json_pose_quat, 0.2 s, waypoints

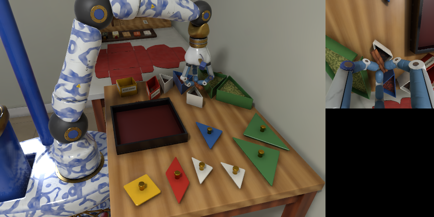R 505 116 935, 1 0 -100, -77 64 -1, 14, tips 0 -12 131, 17 10 132, -12 6 131. Base. Camera 208 -649 1384, 18 81 -56, 97 -23 -2
{"arm": {"position": [0.505, 0.116, 0.935], "rotation": [0.007, -0.425, 0.905, -0.001], "gripper": 0.014, "thumb": [0.000, -0.012, 0.131], "index": [0.017, 0.010, 0.132], "middle": [-0.012, 0.006, 0.131]}, "base": [0.000, 0.000, 0.000]}

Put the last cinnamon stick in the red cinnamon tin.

{"arm": {"position": [0.460, 0.150, 0.933], "rotation": [0.003, -0.326, 0.945, 0.000], "gripper": 0.000, "thumb": [0.000, -0.010, 0.131], "index": [0.013, 0.008, 0.130], "middle": [-0.010, 0.006, 0.130]}}
